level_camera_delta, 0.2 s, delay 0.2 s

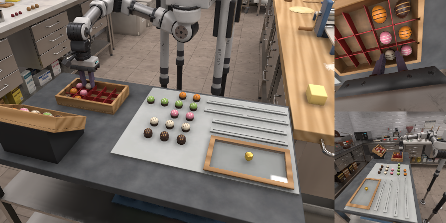R -335 559 970, 0 100 1, -96 0 28, 28. Base. Camera 603, 0 59 81, 100 0 0

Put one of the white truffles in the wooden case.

R500500500500500500515 B500500500
